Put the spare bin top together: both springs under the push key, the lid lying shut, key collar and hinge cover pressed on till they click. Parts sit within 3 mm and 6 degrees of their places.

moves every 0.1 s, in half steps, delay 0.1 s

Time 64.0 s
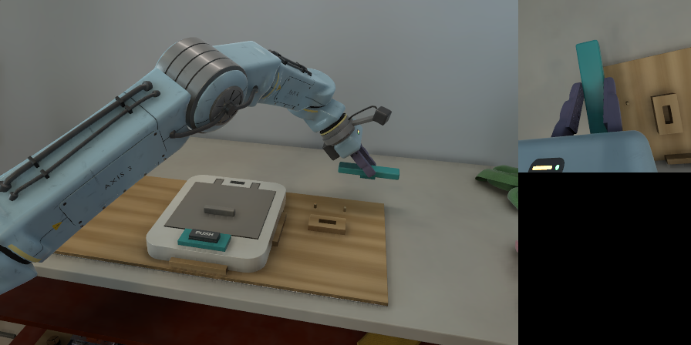C527 R551603451564575484475500403027e478538394

R398502513500500504500e466454498
R396502512500500504500e464458502
R396500512500500504500e461460504
R398500513501498506500
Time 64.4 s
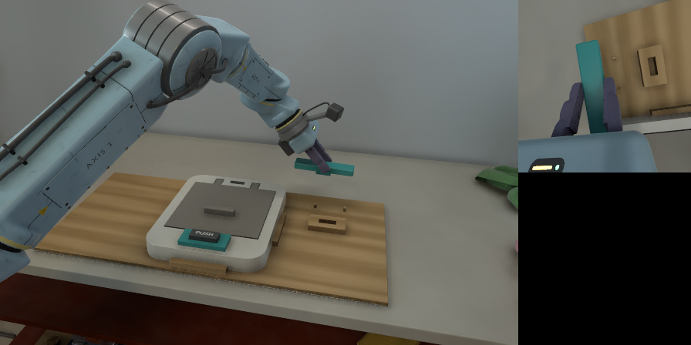C527 R529603454562577484476500403027e470529394

R398500513
R398500513500500504500
R396502514500500504500
R400502513500498504500e467482508
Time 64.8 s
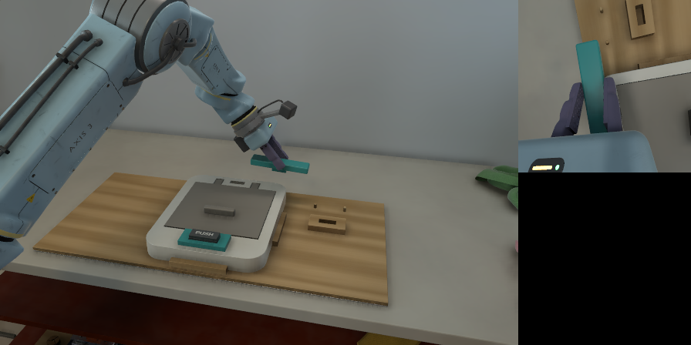C527 R507603457560579485476500403027e461522396

R410506510500498504500e475488507
R424514510
R451528506500500502500
R477536503
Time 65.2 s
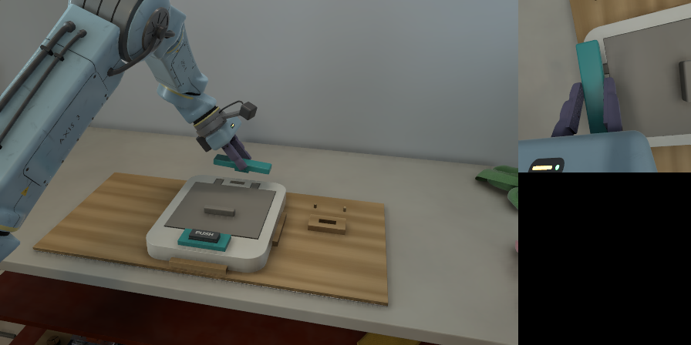C527 R491606459559580486478499403027e456521399

R496528500
R500512500
R500504500
hold
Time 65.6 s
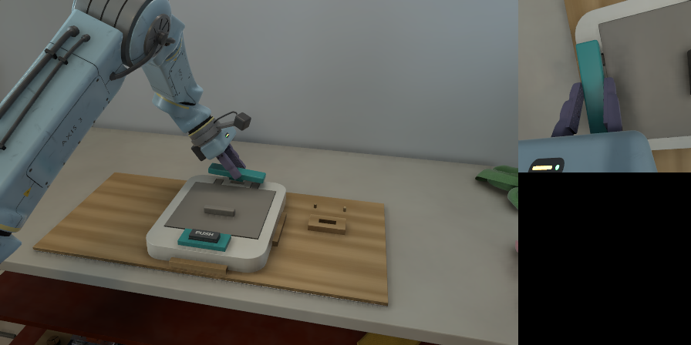C527 R490610459558580486477499403027e457522400

hold
R500500500
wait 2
R500502502502500502500
R502504504
R502506502
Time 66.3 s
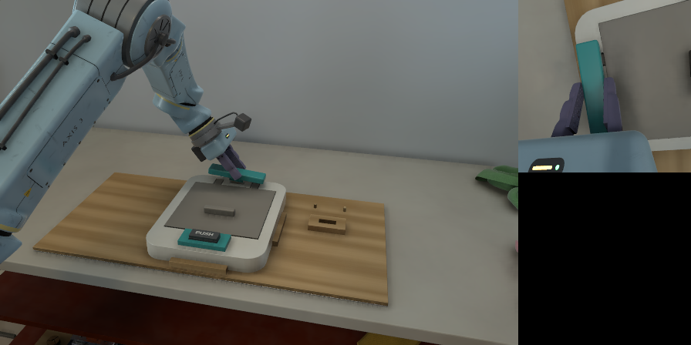C527 R490611459558580486478499403027e457523400

R500508502
R500506500
R502504498
R502504498499500494500
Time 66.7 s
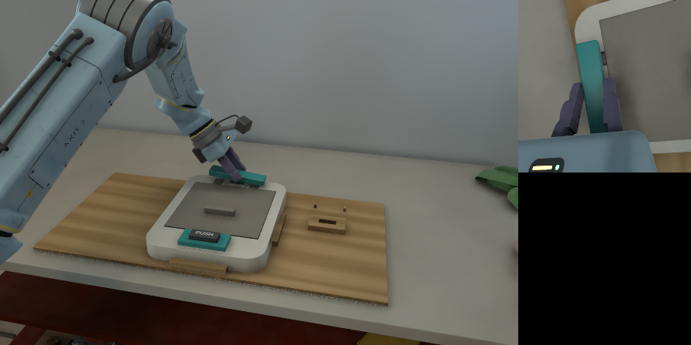C527 R491612460558581486477500403027e458524400

R500506500497500490500
R496508502497500488500
R498506500497500490500
R498504502499500492500
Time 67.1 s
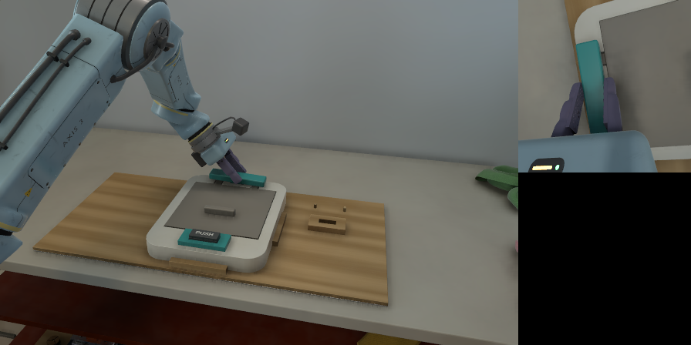C527 R491613460563576485477500403027e455525403

hold
R498502500
hold
hold
R502508500
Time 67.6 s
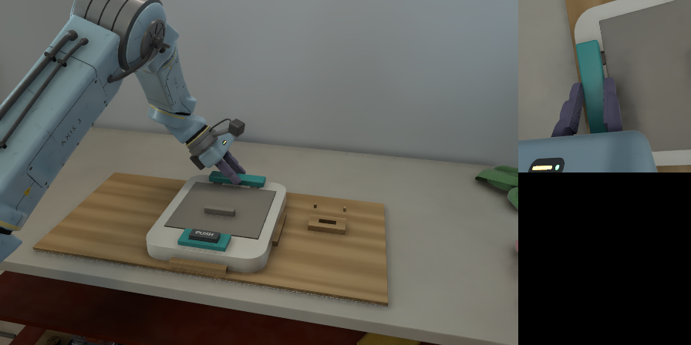C527 R490614460565574485477500403027e454525404

R504516500
R506522499
R508526499
hold
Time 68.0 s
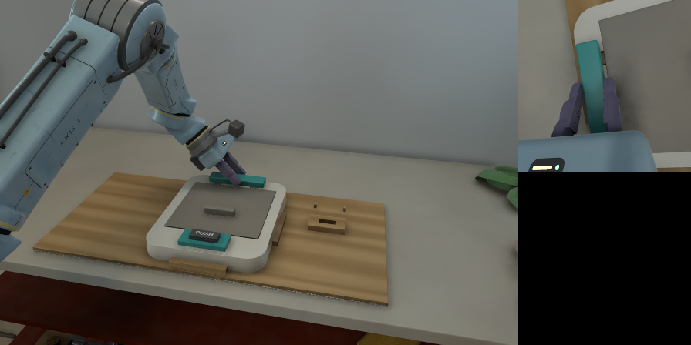C527 R491614460566574485477501403027e454525404

hold
R504512500498500502500
R500502500
R500498500
R500496500
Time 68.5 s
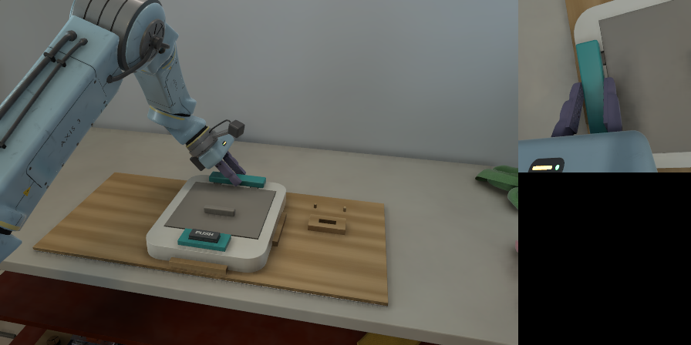C527 R491614460566574485477501403027e454525404

R500494500
hold
hold
hold
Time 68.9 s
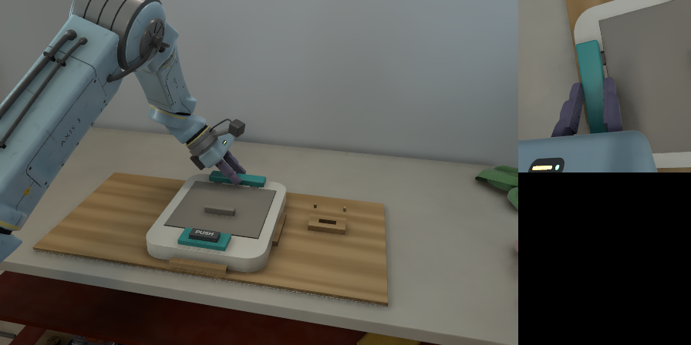C527 R491614460565574485477501403027e454525404

hold
R498500500
R498504500498500500511
hold
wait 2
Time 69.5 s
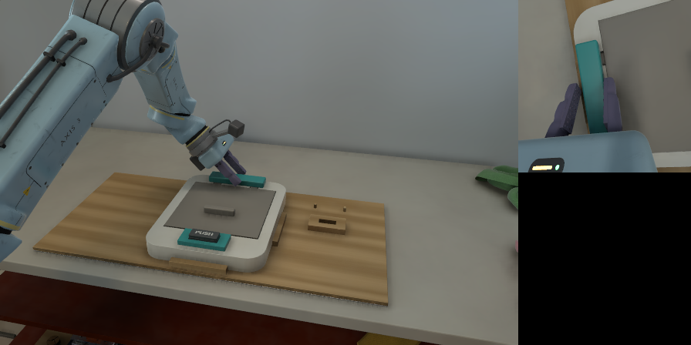C527 R490614460565574485477500403038e454525404

R500500500
R500488500e505496493
R498470498502500500534
R490438499
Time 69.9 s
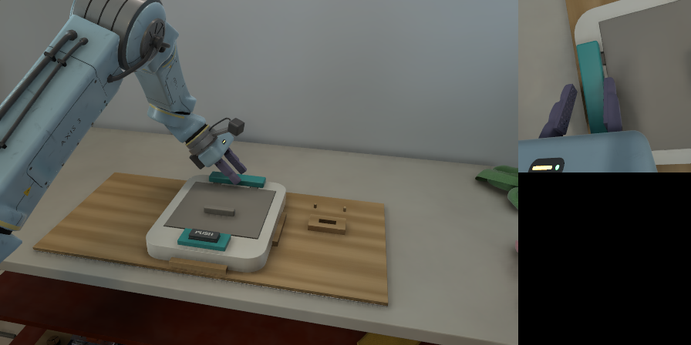C527 R490612460565574485477500403038e454525404

R480412502502500500500
R473398505
R473394505e469456470
R477414505
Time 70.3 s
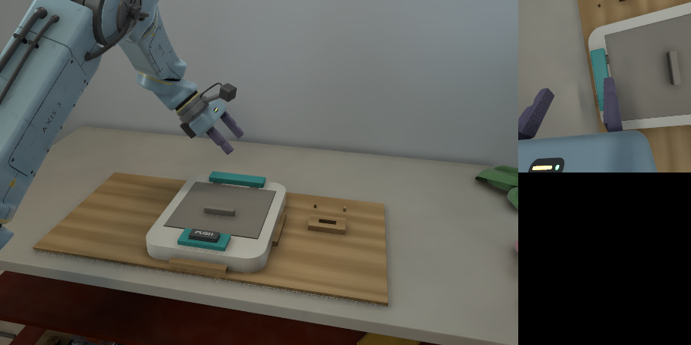C527 R485590461565574486477502403072e447513396

R486440502
R492468501
hold
R500500502
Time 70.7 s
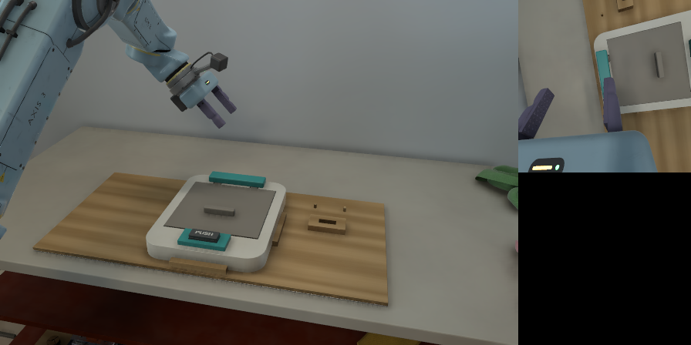C527 R483582461565574486477501403072e445510394

hold
hold
hold
hold
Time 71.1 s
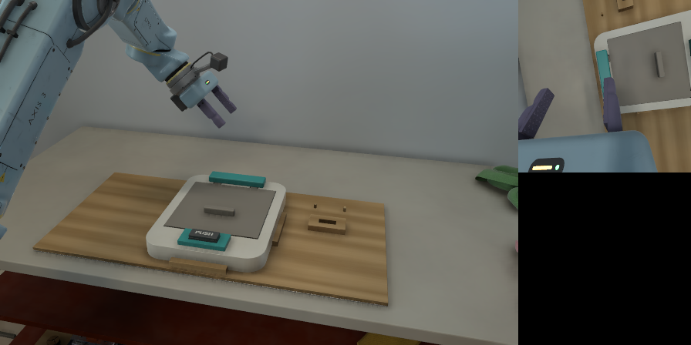C527 R483582461565574486477501403072e445510394

hold
hold
hold
hold
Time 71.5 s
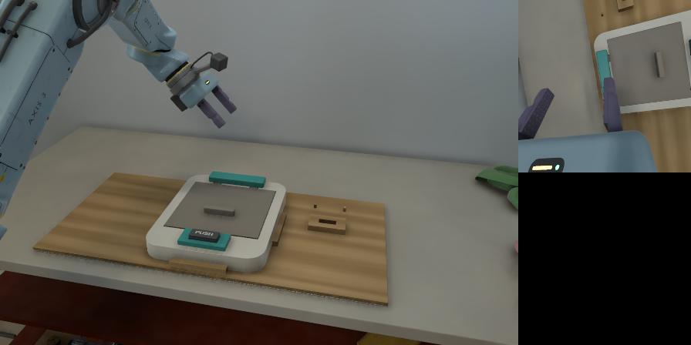C527 R483582461565574486477501403072e445510394

done
